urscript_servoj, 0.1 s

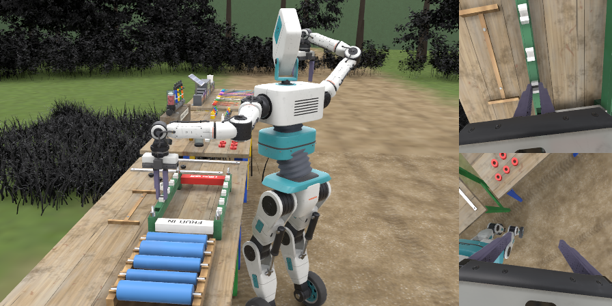R joints 9 130 19 96 -45 108 -162, 310 -403 427, 0 0 -100, 0 -100 0, 128. L joints 95 134 -93 81 86 -90 -98, 9 730 95, 0 0 -100, -70 -71 0, 17. Torso joints 370. Base. Camera -1280 1467 721, 73 -61 -29, -64 -77 1
servoj([0.1516, 2.2673, 0.3241, 1.6826, -0.7831, 1.8877, -2.8334]) # right
rq_move(0) # right
servoj([1.6666, 2.3458, -1.6260, 1.4067, 1.4988, -1.5762, -1.7116]) # left
rq_move(221) # left
set_torso([0.370])
set_base([0.000, 0.000, 0.0000])

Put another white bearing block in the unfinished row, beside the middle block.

rq_move(197) # left
set_base([0.000, 0.000, -0.0001])
